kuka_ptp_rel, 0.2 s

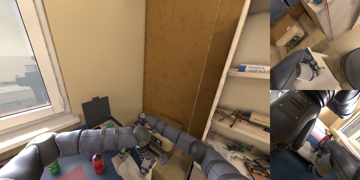R joints 65 26 -64 71 120 -87 -81, 504 -40 804, -17 27 -95, -50 80 32, 28, tips 15 20 124, 21 78 125, 5 48 120, -10 38 59, -21 37 54. L joints 88 2 -93 94 81 -77 35, 400 -114 801, -22 36 -91, -48 77 42, 0, tips 14 -36 125, 21 -49 122, 5 -49 120, -10 -38 58, -21 -38 54. Torso joints 552. Base. Camera 142 -19 1306, 93 -19 -33, -20 -98 0

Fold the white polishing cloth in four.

R: PTP_REL {A1 1.37, A2 0.19, A3 -0.25, A4 -0.56, A5 0.69, A6 -0.98, A7 0.05}
R: GRIP(28.0)
L: PTP_REL {A1 -0.04, A2 0.01, A3 -0.03, A4 0.02, A5 -0.05, A6 0.04, A7 0.02}
